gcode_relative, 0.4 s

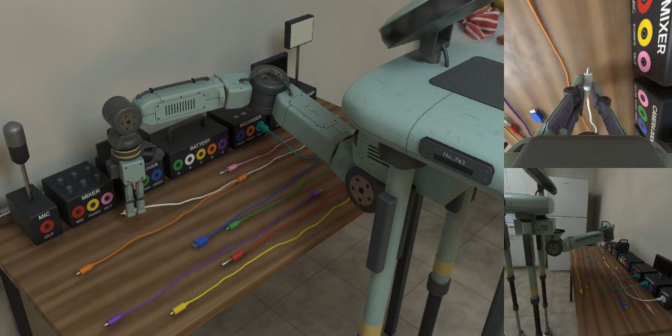R 666 352 62, 1 0 -100, 97 -24 0, 12. Base. Camera -337 893 905, 61 -57 -55, -68 -74 0

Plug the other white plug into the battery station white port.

G91 G1 X-3.7 Y-61.4 Z16.7 A0.0 B0.3 C-16.2 S0.0
